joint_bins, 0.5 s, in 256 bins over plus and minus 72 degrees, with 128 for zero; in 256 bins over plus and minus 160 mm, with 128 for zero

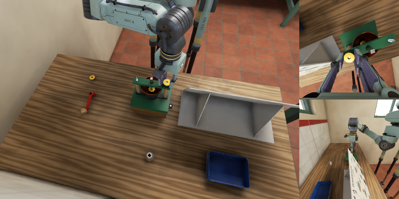R joints 65 105 -64 122 117 -102 -93, 583 0 212, 0 0 -100, -40 -92 0, 28. Torso joints 618. Base. Camera 932 11 725, -45 -11 -89, -19 98 -2

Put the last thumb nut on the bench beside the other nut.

129 130 127 128 129 130 83 40 128 128 128 128
